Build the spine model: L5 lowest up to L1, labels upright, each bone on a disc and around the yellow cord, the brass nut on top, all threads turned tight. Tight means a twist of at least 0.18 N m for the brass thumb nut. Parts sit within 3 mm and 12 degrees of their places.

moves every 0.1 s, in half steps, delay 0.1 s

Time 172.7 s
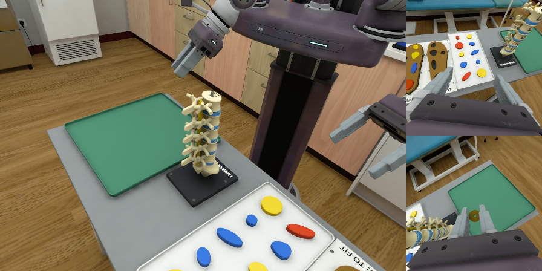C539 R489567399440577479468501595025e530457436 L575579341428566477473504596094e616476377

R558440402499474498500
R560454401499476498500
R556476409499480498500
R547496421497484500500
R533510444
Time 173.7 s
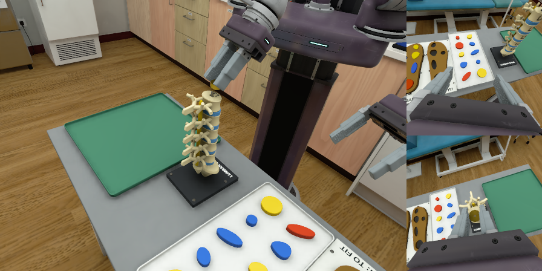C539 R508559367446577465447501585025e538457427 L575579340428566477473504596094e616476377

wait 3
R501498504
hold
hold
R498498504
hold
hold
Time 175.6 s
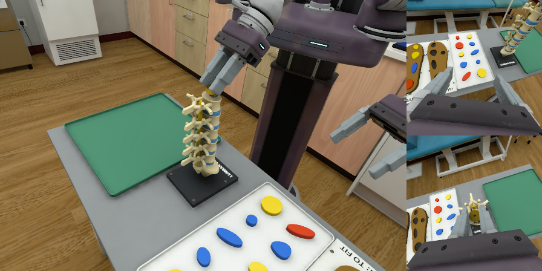C539 R506562366447577465447502585025e537459425 L575579341428566477473504596094e616476377

R498506504
R498508504
R498512504
R498498504
hold
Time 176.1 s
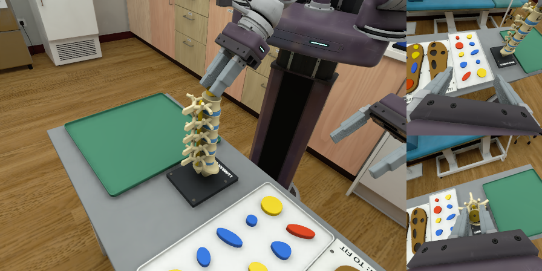C539 R506562366446576464447502585025e537460424 L575579341428566477473504596094e616476377

hold
hold
hold
hold
R498498504500500500515
hold
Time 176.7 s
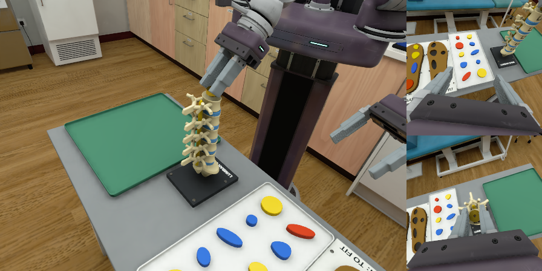C539 R506562366447577465447502585025e537460425 L575579340428566477473504596094e616476377

hold
hold
hold
hold
R502492503505494491500
R504484505514486482500
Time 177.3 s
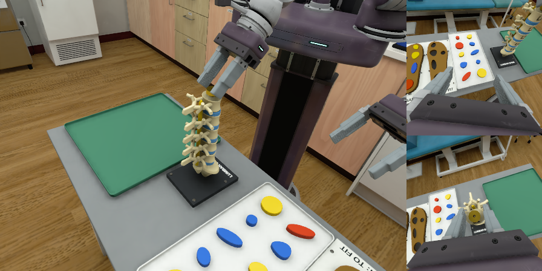C539 R506562366447578465446502584040e536459425 L575579341428566477473504596094e616476377

R504484505519480475500
R504488505522478473500
R502490503525478470500
R503498500526476472500
R503506500528474474500
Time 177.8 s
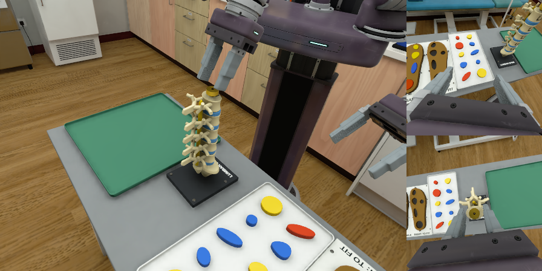C539 R507558366473593474432501573040e529452425 L575579341428566477473504596094e616476377

R502512503529474472500
R505514506530474474500
R506516508527476476500
R506516508519482483500
R505512506513490490500
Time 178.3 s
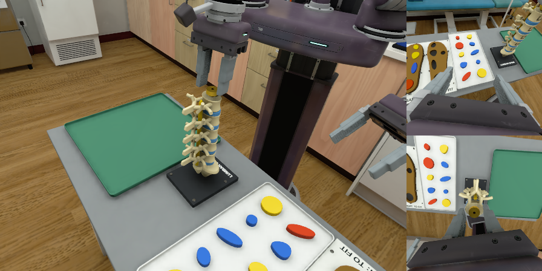C539 R507562366496600494419500558040e523457419 L575579341428566477473504596094e616475377

hold
hold
R501500504
hold
hold
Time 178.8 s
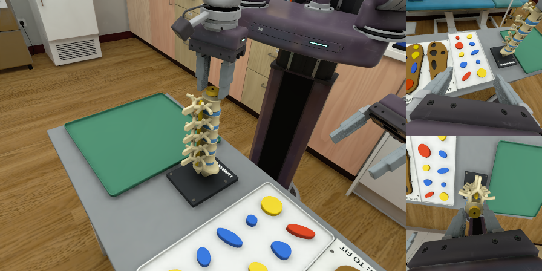C539 R508564367500600499416501554040e521460417 L575579341428566477473504596094e616475377

hold
R500498503500500500481
hold
hold
hold
R498498501500516500500
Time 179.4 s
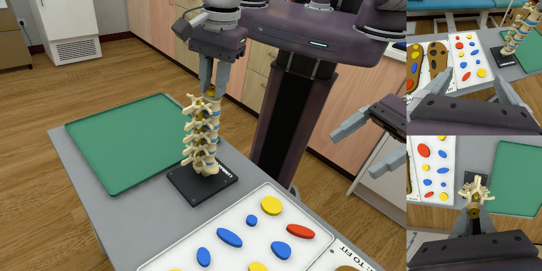C539 R508564367500600499416500554026e521460417 L575579341428566477473504596094e616475377

R498498501500558500500
R498498501500596500500
R498498501498610501500
R498498501498610501500
R498498501500610500500
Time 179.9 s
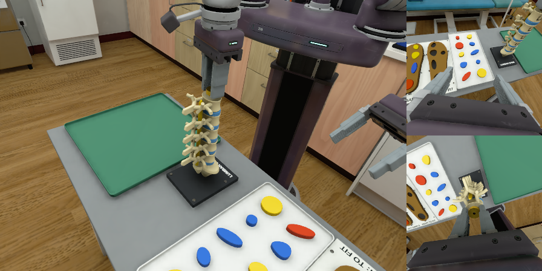C539 R508564367500600499470501595026e521460417 L575579341428566477473504596094e616476377

R498498501500612500500
R498498501500612500500
R498498501500612500500
R498498501500612500500
R498498501500610500500
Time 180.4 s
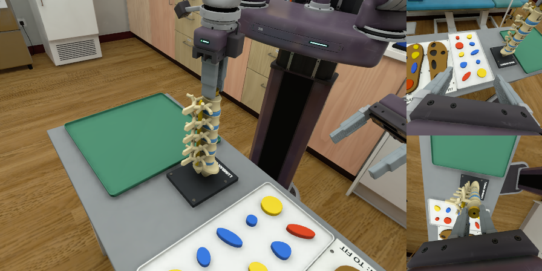C539 R508564367500600499567501575026e521460417 L575579341428566477473504596094e616476377

R497498502500610500500
R497498502501610502500
R497498502501610502500
R497498502498612501500
R497498502498612501500
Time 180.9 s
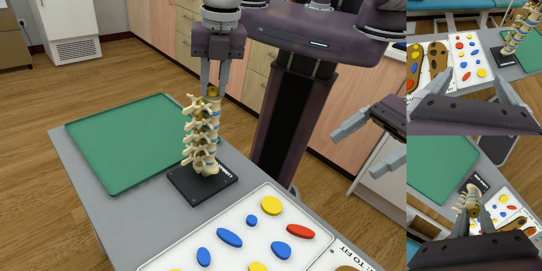C539 R508564367500600499598500482026e521460417 L575579341428566477473504596094e616476377

R498498501498612501500
R498498501500612500500
R497498502501610502500
R497498502501610502500
R497498502501612502500
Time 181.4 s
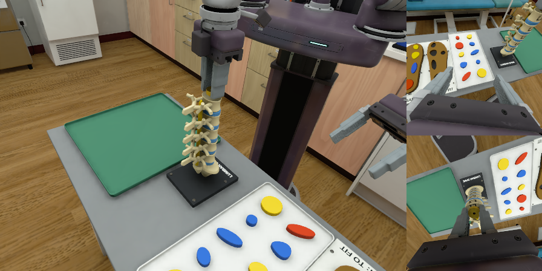C539 R508564367500600499535499406026e521460417 L575579341428566477473504596094e616476377

R498498501501612502500
R498498501501610502500
R498498501500610500500
R498498501500610500500
R498498501500612500500
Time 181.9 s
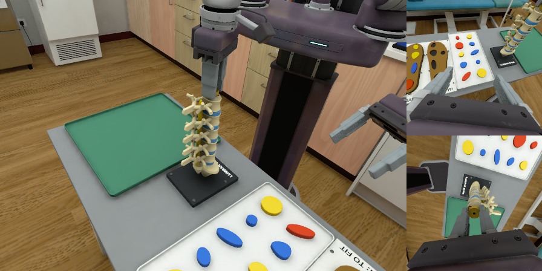C539 R508564367500600499438500422026e521460417 L575579341428566477473504596094e616476377

R498498501500612500500
R498498501500610500500
R498498501500594500500
R498498501500552500500
R498498501500516500500
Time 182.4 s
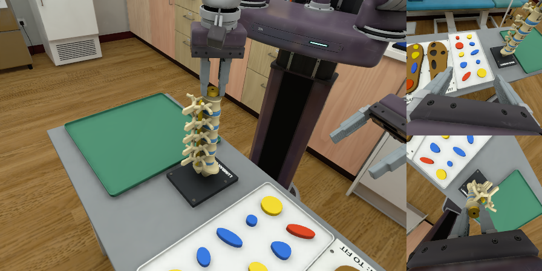C539 R508564367500600499400500503026e521460417 L575579341428566477473504596094e616476377

hold
hold
R498498501500498500510
hold
hold
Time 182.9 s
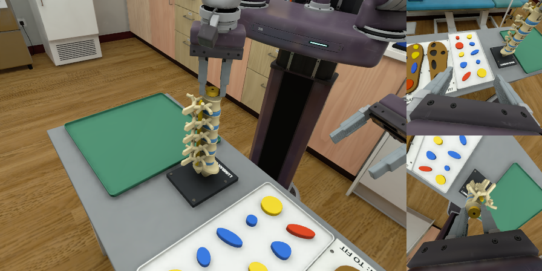C539 R508564367500600499400500506036e521460417 L575579341428566477473504596094e616476377

hold
R500498503500482500500
R500498503500440500500
R500500503500404500500
R500500503500390500500
